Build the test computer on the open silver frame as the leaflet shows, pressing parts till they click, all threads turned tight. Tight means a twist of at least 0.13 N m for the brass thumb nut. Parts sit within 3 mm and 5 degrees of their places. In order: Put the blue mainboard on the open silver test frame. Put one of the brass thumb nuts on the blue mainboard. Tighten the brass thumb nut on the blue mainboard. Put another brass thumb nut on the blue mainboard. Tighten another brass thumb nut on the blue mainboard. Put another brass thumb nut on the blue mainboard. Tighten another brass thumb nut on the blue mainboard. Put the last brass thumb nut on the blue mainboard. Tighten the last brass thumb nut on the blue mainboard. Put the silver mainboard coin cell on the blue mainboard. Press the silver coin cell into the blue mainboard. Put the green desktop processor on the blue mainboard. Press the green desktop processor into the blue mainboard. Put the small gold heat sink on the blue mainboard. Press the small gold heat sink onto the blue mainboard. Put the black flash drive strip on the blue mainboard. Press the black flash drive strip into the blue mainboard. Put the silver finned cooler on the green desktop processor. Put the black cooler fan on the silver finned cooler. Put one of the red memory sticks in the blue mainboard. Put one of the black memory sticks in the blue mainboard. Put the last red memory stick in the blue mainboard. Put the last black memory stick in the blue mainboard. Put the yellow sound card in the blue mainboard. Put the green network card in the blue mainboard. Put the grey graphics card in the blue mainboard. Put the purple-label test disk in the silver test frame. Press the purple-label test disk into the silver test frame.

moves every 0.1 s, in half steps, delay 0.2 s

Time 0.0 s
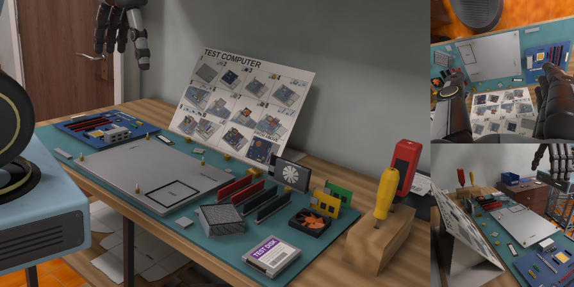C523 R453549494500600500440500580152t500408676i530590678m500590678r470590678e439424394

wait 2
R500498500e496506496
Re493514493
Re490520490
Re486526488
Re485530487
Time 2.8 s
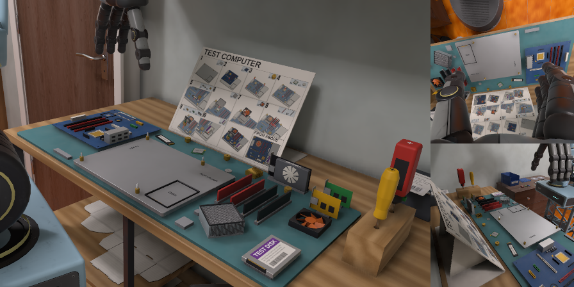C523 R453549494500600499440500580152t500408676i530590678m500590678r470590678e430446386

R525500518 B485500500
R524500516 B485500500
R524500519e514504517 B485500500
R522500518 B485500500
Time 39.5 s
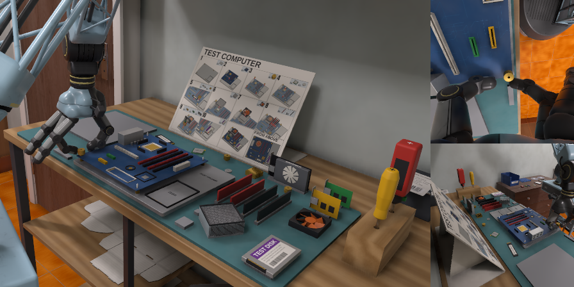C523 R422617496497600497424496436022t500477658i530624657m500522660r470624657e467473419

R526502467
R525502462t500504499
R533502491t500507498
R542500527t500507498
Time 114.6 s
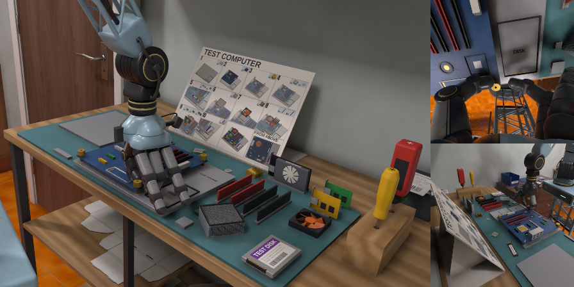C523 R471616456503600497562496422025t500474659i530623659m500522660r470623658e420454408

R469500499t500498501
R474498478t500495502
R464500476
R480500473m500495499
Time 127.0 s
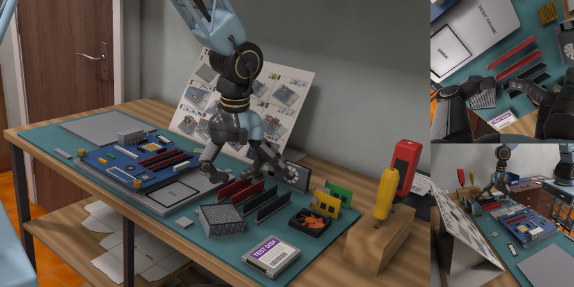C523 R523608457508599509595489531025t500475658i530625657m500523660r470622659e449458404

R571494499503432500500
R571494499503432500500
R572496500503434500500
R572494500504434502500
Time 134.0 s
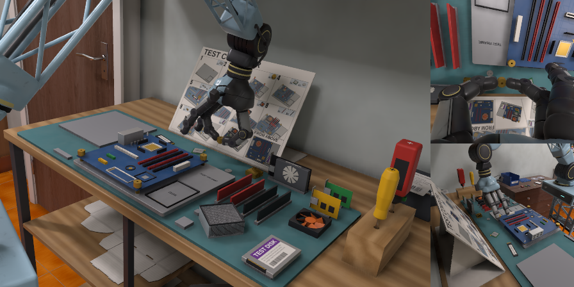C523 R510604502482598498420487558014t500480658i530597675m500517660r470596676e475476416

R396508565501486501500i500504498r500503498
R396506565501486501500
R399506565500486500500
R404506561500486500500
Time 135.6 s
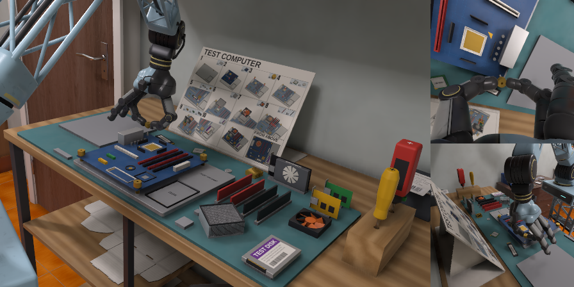C523 R460610535483598494407486535014t500480657i530604671m500517660r470604671e461484439

R499512501496500498500
R499520501
R500524500499500499500
R499520499
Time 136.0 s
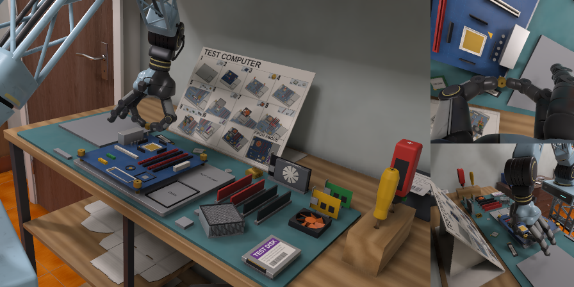C523 R459612535484598492407488536014t500480657i530604671m500517660r470604671e461485440

R499512499
hold
hold
R500500500
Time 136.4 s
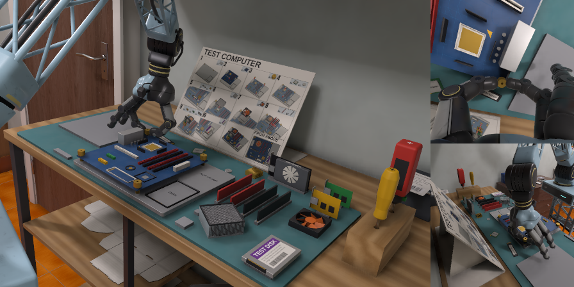C523 R459616535484598492407488536014t500480657i530604671m500517660r470604671e461487442

hold
Rt500501500m500496499
Rm500499500
Rt500499500m500501500
hold
Rt500499500m500501500
Rt500498500m500501500
Rt500497500m500503500
Rt500496500
Rt500498500i500506497m500503500r500506497
Ri500513492r500513492
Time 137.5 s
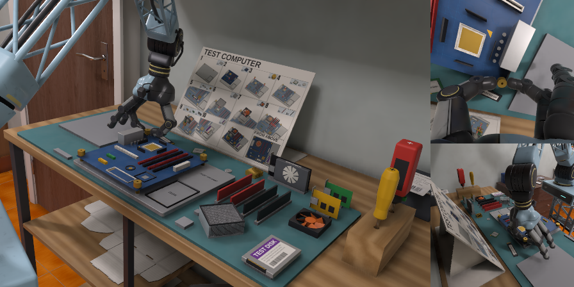C523 R459616535484598492407488536019t500477657i530604671m500520661r470604671e461487442

R500500500501500499500i500515490r500515490
R500500500506502492500i500510492r500513490
R499500499510502485500i500506495r500508493
R497500497512502483500i500505496r500505495
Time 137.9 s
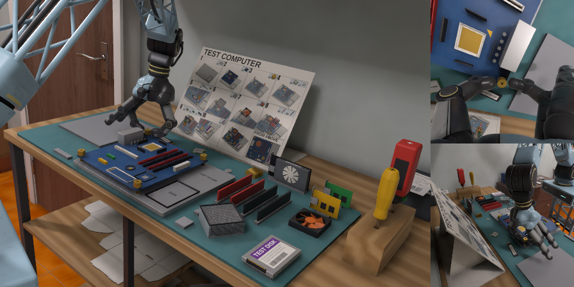C523 R460616535485599493407489536023t500476657i530618663m500522661r470617663e461487442

R497502497512500486500
R497502491507500490500i500504496r500502498
R496500482
R508498476i500502498
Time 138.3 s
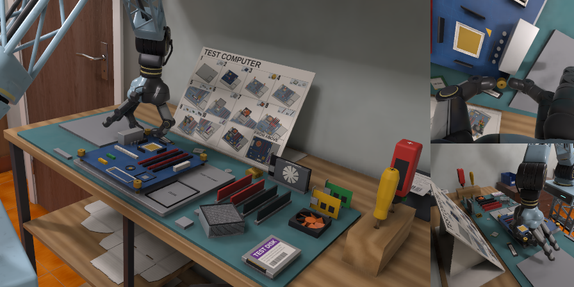C523 R459617535496600501407496536023t500476657i530622659m500522661r470623658e455481440

R522498479
R520500501
R511500526m500499499
R513500537
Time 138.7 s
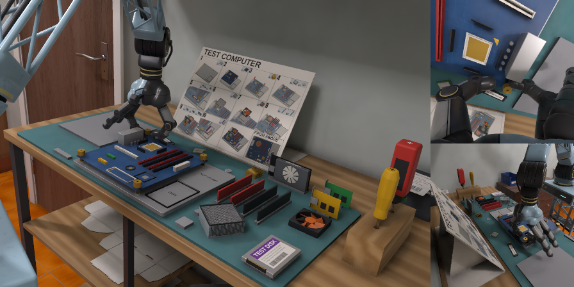C523 R462616531497600501407497536025t500476657i530625657m500524661r470624657e454479437

R519500534m500495498
R489500529m500494498e490514521
R456500523m500494498e474506519
R456500500m500498499e479494504
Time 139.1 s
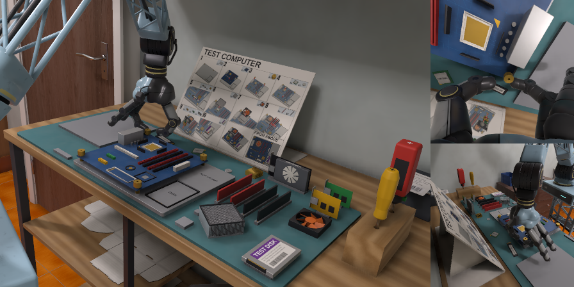C523 R464616537497600501407497536025t500476657i530625657m500524661r470624657e456482440

R482498475m500501500e490482487
R483500461t500503500e492478480
R480500464e492480480
R506500469t500505499e503486480
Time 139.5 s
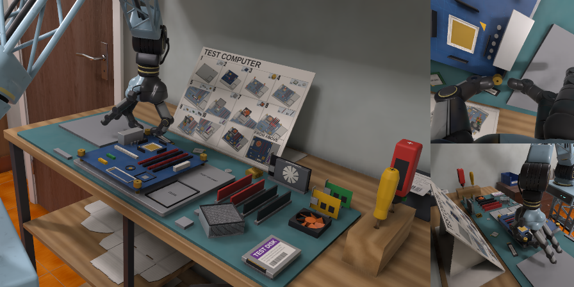C523 R458616536497600501407497536024t500473658i530625657m500521659r470624657e453481441

R542500477t500506498e517494483
R544500500t500503499e518506499
R521500525t500501500e511518514
R515500536t500499500e507522521
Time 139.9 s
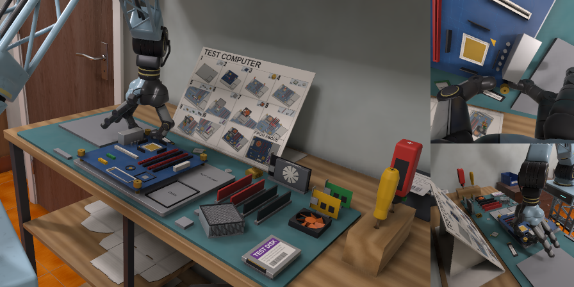C523 R461616531497600501407497536022t500477658i530625657m500522660r470624657e453478437

R519502534m500496499
R489500529m500495499
R454500521m500495499
R456500500m500499499
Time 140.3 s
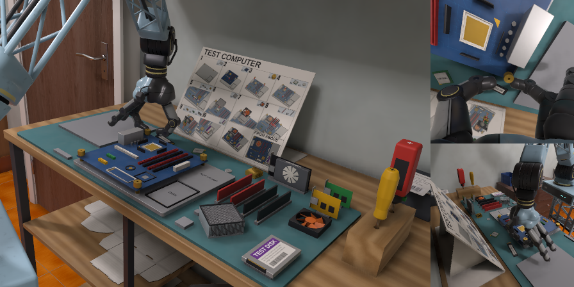C523 R464616537497600501407497536024t500477658i530625657m500523661r470624657e455482441

R482498475
R483500461m500501500
R478500463t500503499
R506500469t500505499
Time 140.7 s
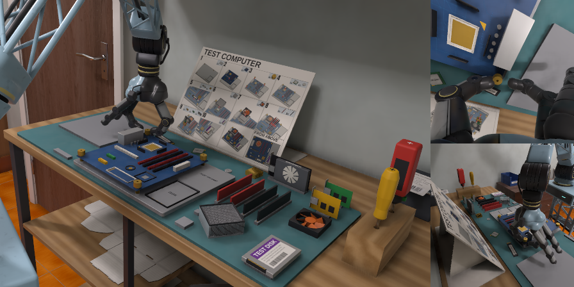C523 R458616536497600501407497536024t500473659i530625657m500521659r470624657e452482441

R540500476t500506498
R544500500t500503499
R521500525t500500499
R515500536t500499500
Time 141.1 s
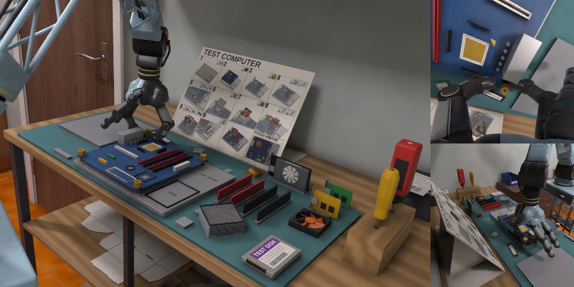C523 R461616531497600501407497536021t500477658i530625657m500522660r470624657e453478437

R519502534m500496499
R489500529m500495499
R454500521
R456500500m500499499
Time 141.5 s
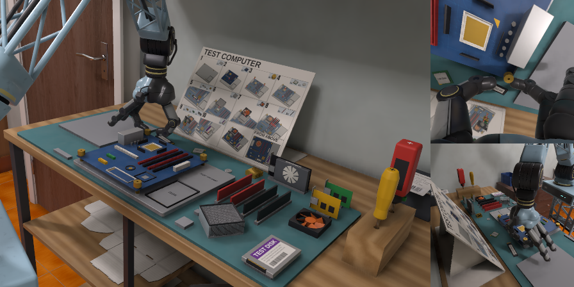C523 R464616537497600501407497536024t500477657i530625657m500523661r470624657e455482441

R482498475
R483500461m500501500
R478500463t500503499
R506500469t500505499
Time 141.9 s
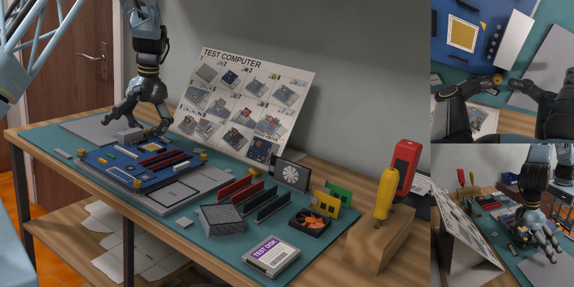C523 R458616536497600501407497536025t500473659i530625657m500521660r470624657e453482441

R542500477t500506498
R544500500t500503499
R519500523t500501500
R515500536t500499500
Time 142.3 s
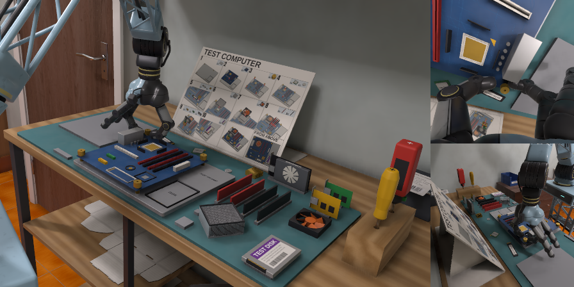C523 R461616531497600501407497536022t500477658i530625657m500522660r470624657e453478437

R519502534m500496499
R489500529t500499500m500495498
R454500521m500495498
R456500500m500498499
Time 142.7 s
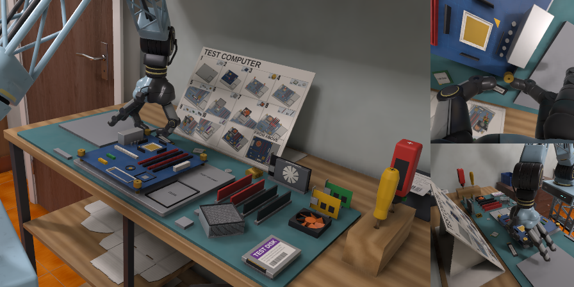C523 R464616537497600501407497536024t500477658i530625657m500523661r470624657e455482441

R482498475m500500501
R483500461m500501501
R478500463t500503499
R506500469t500505499
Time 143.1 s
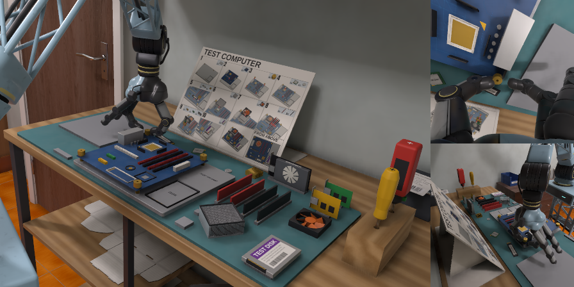C523 R458616536497600501407497536024t500473659i530625657m500521660r470624657e453482441

R542500477t500506498
R542500498t500503499
R519500523t500500499
R515500536t500499500m500498499
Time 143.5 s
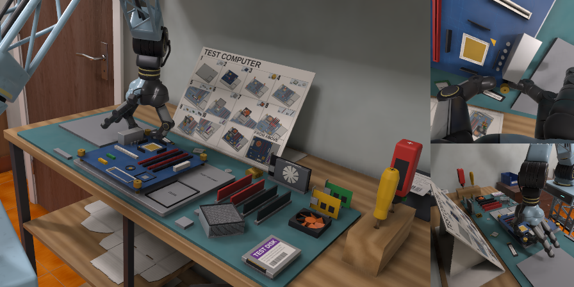C523 R461616531497600501407497536022t500477658i530625657m500522660r470624657e454479437

R519502534
R489500529m500495498
R456500523m500495498
R456500500m500498499
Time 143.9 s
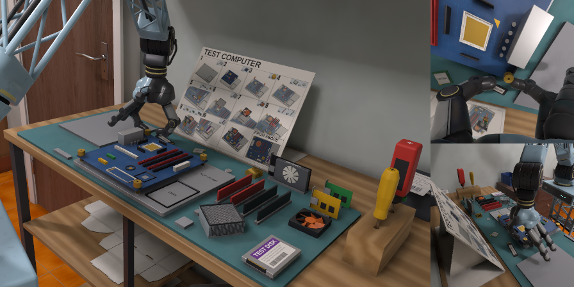C523 R464616537497600501407497536024t500477657i530625657m500524661r470624657e456482440

R482498475m500501500
R483500461
R478500463t500503499
R506500469t500505499
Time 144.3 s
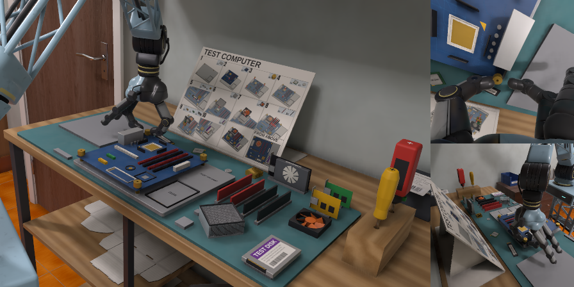C523 R458616536497600501407497536024t500473659i530625657m500521660r470624657e453482441

R540500476t500506498
R542500498t500503499
R521500525t500500499
R513500537t500499500m500498500e501520524
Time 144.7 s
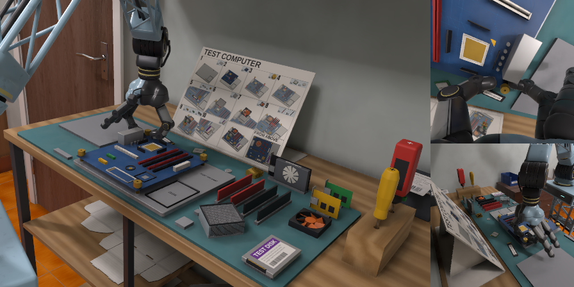C523 R461616531497600501407497536022t500477658i530625657m500522660r470624657e454479437

R517500536
R489500529m500495499
R456500520m500495498
R456500500m500499499
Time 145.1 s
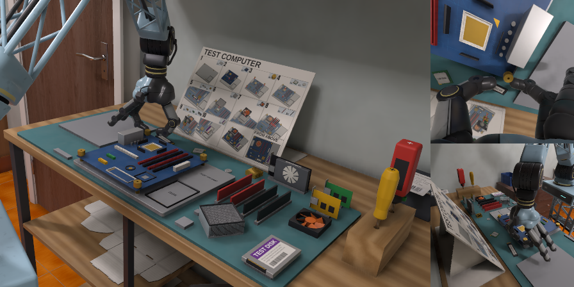C523 R464616538497600501407497536023t500477657i530625657m500523661r470624657e455482441

R482498475
R483500461
R474500464t500503499
R476500481t500505499
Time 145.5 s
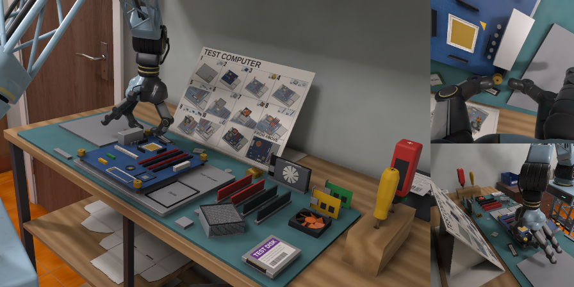C523 R458616536497600501407497536024t500473659i530625657m500521660r470624657e453482441

Rt500506498
R497500500t500506498
hold
R499498501t500505498
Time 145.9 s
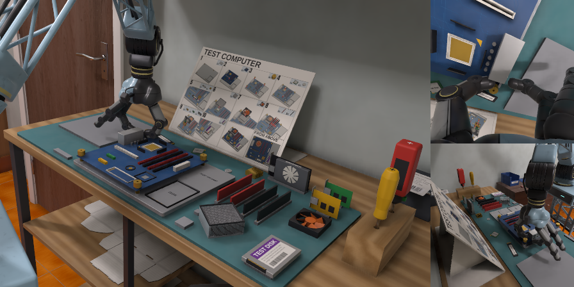C523 R454617533497600501407497536024t500474659i530625657m500521660r470624657e451479439

hold
hold
R517498495t500504498
R546498484t500504498
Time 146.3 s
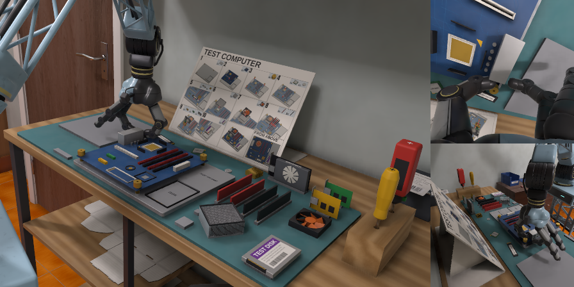C523 R455617532497600501407497537022t500476658i530625657m500521660r470624657e451479439

R551498493
R526500516t500499500
R512500533t500497501m500499500
R520502536
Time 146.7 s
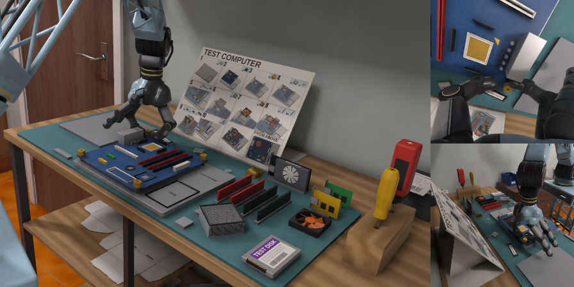C523 R462616531497600501407496536021t500479656i530625657m500524660r470624657e454479437

R505502531m500496499
R465500527m500495499
R452500510
R474498484m500499500
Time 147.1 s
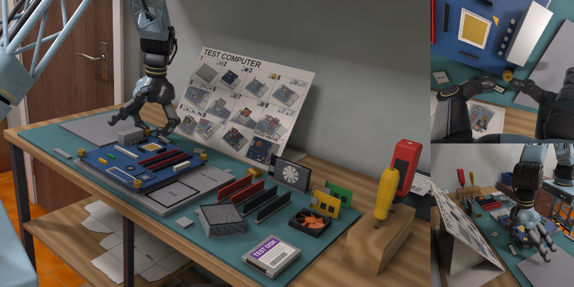C523 R462617538497600501407497536022t500477657i530625657m500522660r470624657e455483441

R488500464t500501500m500501500
R478500460
R491500467t500504499
R529500472t500505498
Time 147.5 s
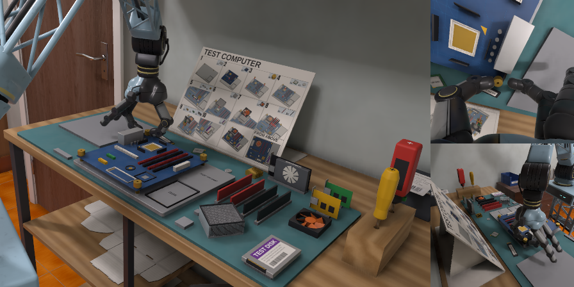C523 R457616535497600501407497536025t500473659i530625657m500521660r470624657e453481441

R547500489
R531498515t500501500
R513500531
R520502536
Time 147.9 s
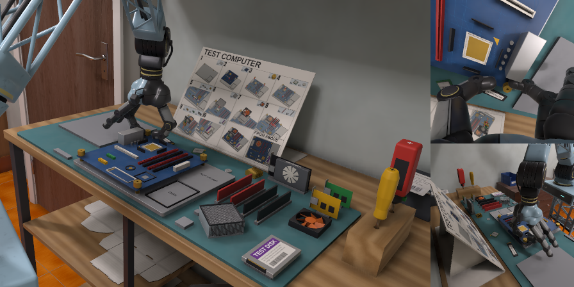C523 R462616531497600501407496536024t500477658i530625657m500524661r470624657e454479437

R505502531m500495499
R465500527m500495498
R452500510m500497499
R474498484m500500499
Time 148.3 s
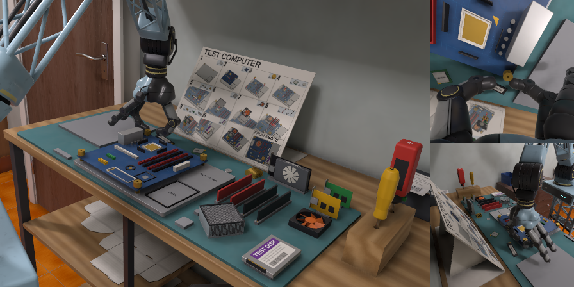C523 R462617538497600501407497536022t500477658i530625657m500522661r470624657e455483441

R485498464m500501500
R477500461
R494500467t500504498
R530500471t500506497
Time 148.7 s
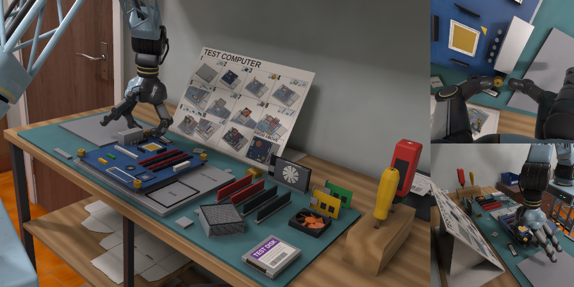C523 R457616535497600501407497536025t500473660i530625657m500521660r470624657e453481440

R544500488t500504498
R529498516t500501500
R515500533
R520502536m500497499
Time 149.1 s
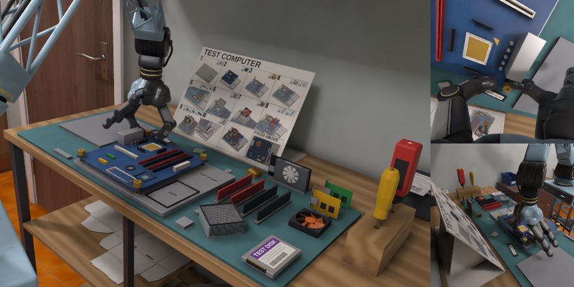C523 R461616531497600501407496536023t500477657i530625657m500523660r470624657e454479437

R505500531t500499500m500495499
R465498527
R452500510
R472500485m500499500
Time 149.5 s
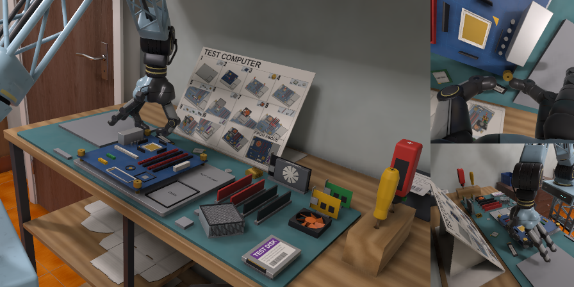C523 R462616538497600501407497536022t500477658i530625657m500522660r470624657e456483441

R485500464m500501500
R478500460t500503499m500501500e485476481
R485500470t500505499
R507500485500500500500
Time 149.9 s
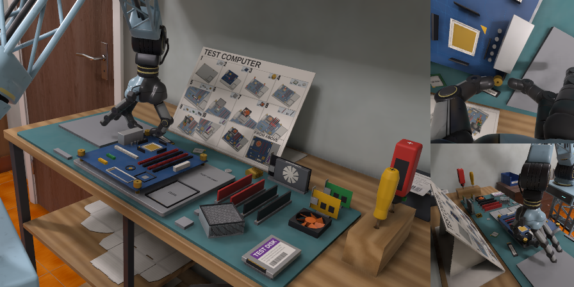C523 R457616535497600501407497536026t500472659i530625657m500521660r470624657e453481441

R523502498500500503500t500506498
R524500516501500507500
R512498519501484507500t500500499
R505500509500458503500t500499500
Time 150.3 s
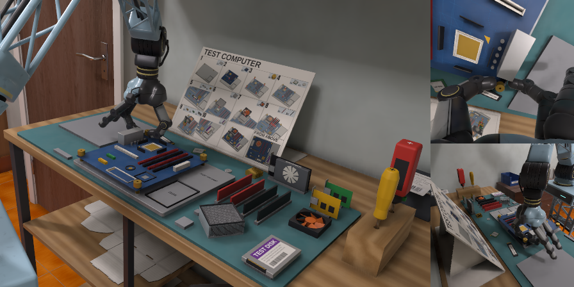C523 R458616533496600501407495536021t500477658i530625657m500522660r470624657e453479438

R501500501501440499500t500498501
R499500499501436499500
R500500500500452500500
R501500499
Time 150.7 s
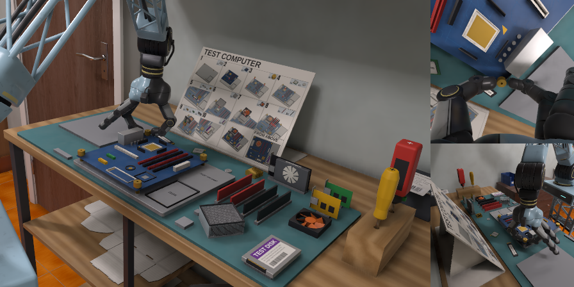C523 R459616535493600500400493504022t500477658i530625657m500522660r470624657e459482439

R501502499500496500500
hold
hold
hold
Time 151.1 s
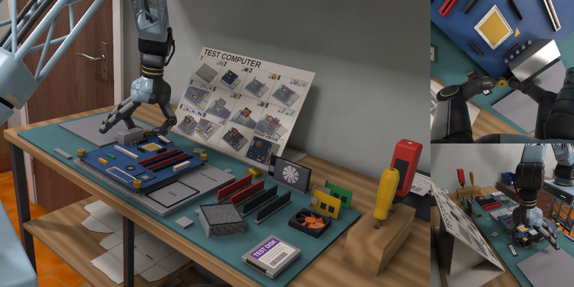C523 R460617535493600499401493488022t500476658i530625657m500522660r470624657e462484439

R499498501
R499500501501500501500t500502500m500498500
R497500500t500505500m500495500
hold
Rt500505500m500495500
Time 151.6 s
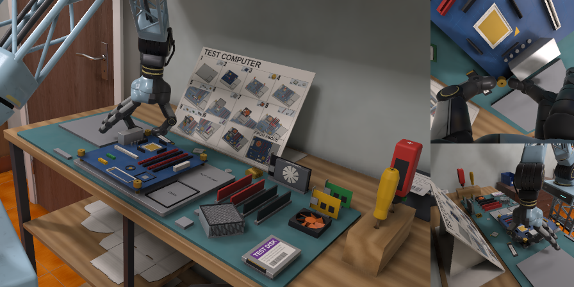C523 R459617535493600499401493488021t500477658i530625657m500521660r470624657e462484439

Rt500499500m500495500
Rt500499499m500499500
Rt500506496i500497503m500490494r500498502
Rt500514492i500493506m500481488r500495504
Rt500519489i500493506m500474482r500493506
